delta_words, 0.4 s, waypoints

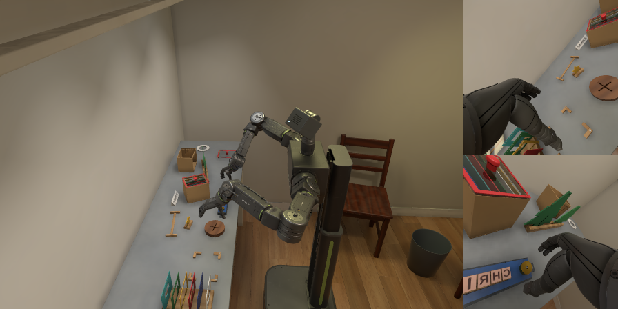R -52 1139 1643, -1 100 -1, -61 0 79, 63, tips 13 2 104, 20 77 105, 5 77 105, -8 34 56, -18 33 50. L -101 951 1098, 0 100 0, 96 0 -29, 81, tips 13 10 103, 18 -89 104, 3 -90 105, -11 -90 102, -24 -88 86. Base. Camera 2079, -1 50 86, 100 2 0

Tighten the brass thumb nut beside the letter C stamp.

R right 39 up 77 near 26 tipaway 0 open 1t501500500i500500500m500500500l500500500 L right 0 tipaway 0 B500500500
